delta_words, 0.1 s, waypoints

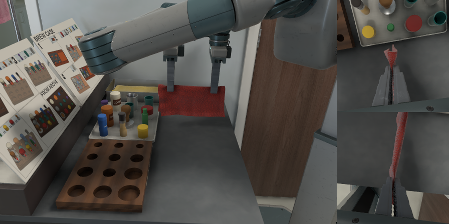R 173 391 950, 0 100 0, 7 0 100, 5. L 14 391 961, 0 100 0, 7 0 100, 5. Base. Camera 571, 1 46 89, 100 -1 0

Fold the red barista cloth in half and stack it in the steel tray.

R left 27 up 34 away 16 cw 1 close 3 L left 28 up 34 away 14 cw 1 close 3 B500500499
